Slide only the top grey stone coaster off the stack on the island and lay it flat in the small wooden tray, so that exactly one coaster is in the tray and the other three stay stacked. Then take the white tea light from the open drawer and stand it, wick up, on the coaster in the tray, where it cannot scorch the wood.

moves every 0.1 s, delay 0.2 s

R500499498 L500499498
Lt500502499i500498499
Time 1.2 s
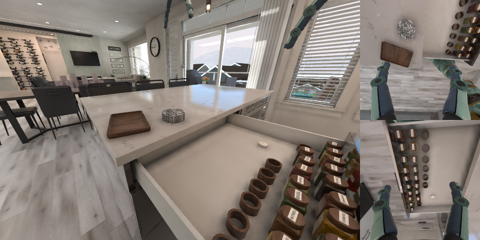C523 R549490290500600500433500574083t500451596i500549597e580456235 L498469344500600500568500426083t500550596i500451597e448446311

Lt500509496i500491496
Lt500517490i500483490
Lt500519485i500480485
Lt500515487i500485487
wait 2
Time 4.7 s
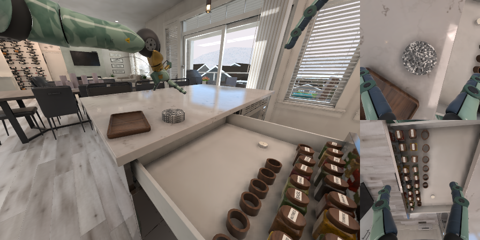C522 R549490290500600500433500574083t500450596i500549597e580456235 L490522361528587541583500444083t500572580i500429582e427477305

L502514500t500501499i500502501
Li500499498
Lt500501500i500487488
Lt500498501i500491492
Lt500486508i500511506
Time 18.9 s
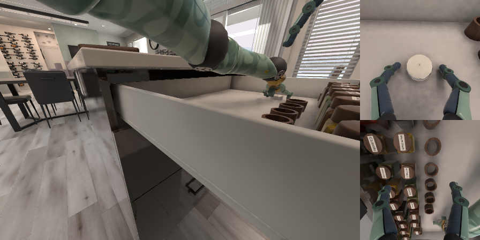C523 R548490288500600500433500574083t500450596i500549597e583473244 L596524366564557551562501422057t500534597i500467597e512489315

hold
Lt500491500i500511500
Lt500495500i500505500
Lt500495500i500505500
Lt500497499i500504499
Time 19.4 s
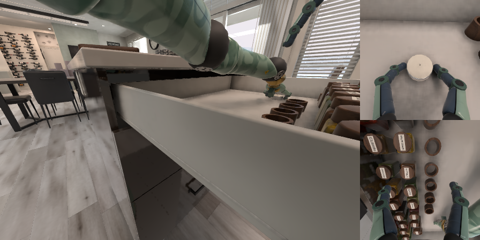C523 R548490288500600500433500574083t500450596i500549597e583473244 L596524366564557551562501422037t500524597i500476597e512489315

Lt500493498i500512497
Lt500489497i500518495
Li500518495
Lt500487497i500519495
hold
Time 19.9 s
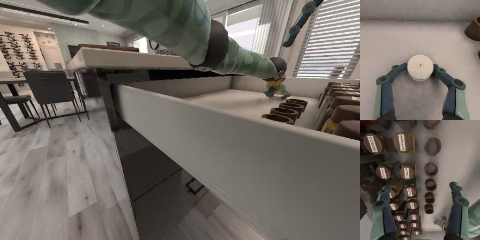C523 R548490288500600500433500574083t500450596i500549597e583473244 L596524366564557551562501422033t500523596i500479597e512489315

hold
Li500518494
hold
L498499497
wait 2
L497497497
L496491495
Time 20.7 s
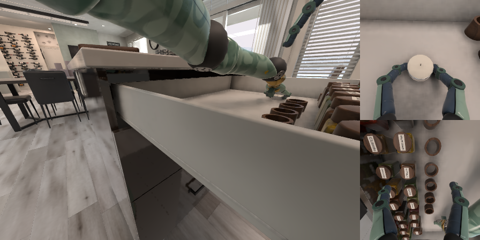C523 R548490288500600500433500574083t500450596i500549597e583473244 L596524366564557551562501422033t500522597i500479597e512489315

L494484494
L492481493
L491482492
L494488494
hold
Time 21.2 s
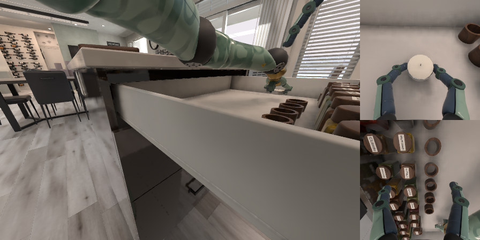C523 R548490288500600500433500574083t500450596i500549597e583473244 L593518364564557551562501422033t500522597i500479597e507487318

hold
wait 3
L500499498
hold
hold
hold
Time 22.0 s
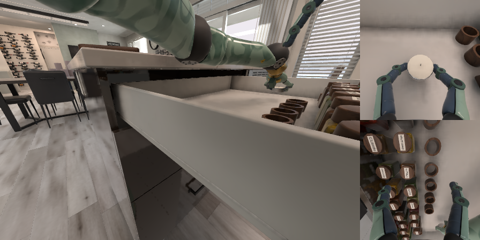C523 R548490288500600500433500574083t500450596i500549597e583473244 L592516363564557551562501422033t500522597i500479597e505486320

R500497498 L499497498500500499500
R499492498e499495500 L499491498e503495497
R499485498e497487499 L499483498e505487494
R499478498501500500500e497480497 L499477498e506481493
R500474499e497477498 L499474498e505479493
R500473499e496477499 L500473498e505479494
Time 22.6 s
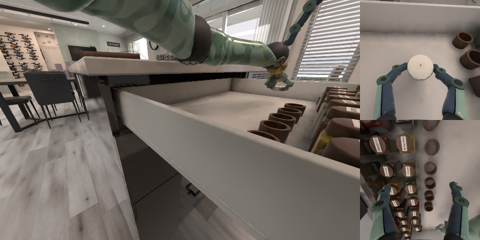C523 R548490288500600500433500574083t500450596i500549597e582474243 L592516364564557551562500422033t500522597i500479597e505487319

R499478499e497480499 L499478498e505481494
R500480498e497481498 L499479498e505481494
R500480498e498481498 L499479498e505481493
R500480498e497480498 L499480497e506481493
R500479499e497479498 L499479497e506479493
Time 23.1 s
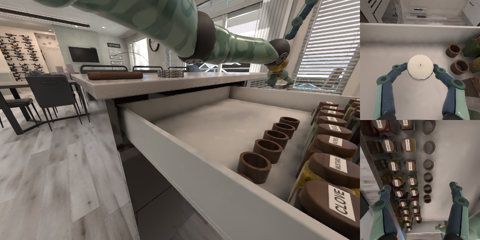C523 R548488289500600500433500574083t500450596i500549597e581473243 L593514364564557551562500422033t500522597i500479597e506487317

R500478499e497479499 L499478498e506478493
R500480499e497481499 L499480498e507480493
R500485499e498483498 L499485498e507482492
R500492499e499490498 Le507488494
hold
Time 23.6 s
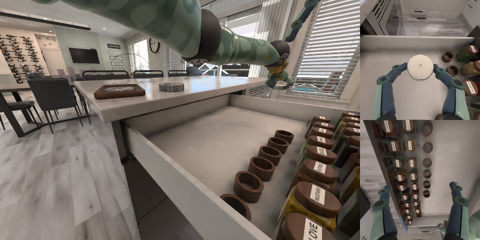C523 R548489289500600500433500574083t500450596i500549597e580474242 L593515364564557551562500422033t500522597i500479597e508487314

hold
hold
L499497497500500500500
hold
L493495497
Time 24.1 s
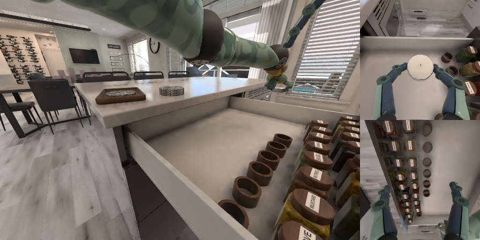C523 R549490289500600500433500574083t500450596i500549597e580473241 L593517364564557551562500422033t500522597i500479597e509486313

L483490497
R499499498 L470485496
L458481494
L450480493500501500500
L447480493500502500500
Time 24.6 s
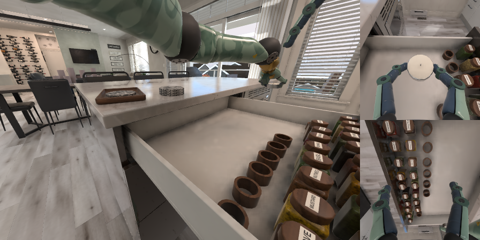C523 R548490289500600500433500574083t500450596i500549597e580473241 L584512363564557551562500422033t500522597i500479597e499485318

L445482493
L445484493500502500500
L444487493
L443490493500502500500
L443494493500502501500
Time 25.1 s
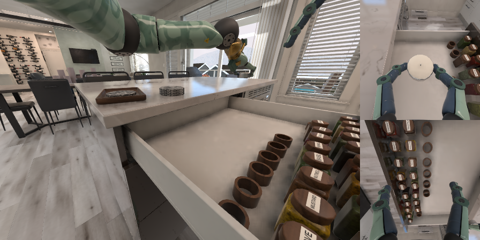C523 R549490289500600500433500574083t500450596i500549597e580473241 L554503360566557549560500420033t500522597i500479597e467481323

L444496493500502500500
L443497493500502500500
L443498494500502500500
L443498494500502500500
L443499493500502500500
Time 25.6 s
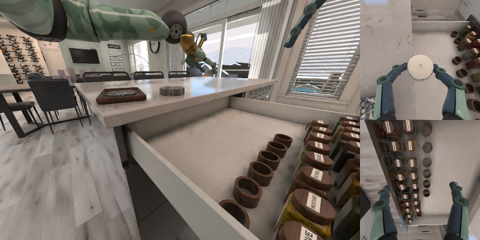C523 R549490289500600500433500574083t500450596i500549597e580473241 L522500357567557547557500418033t500522597i500479597e437476313

L443498493500502500500e468489463
L442498494500502501500e472495462
L442499494500502500500e476501462
L443500494500502500500e480508464
L443502493500503500500e485514468
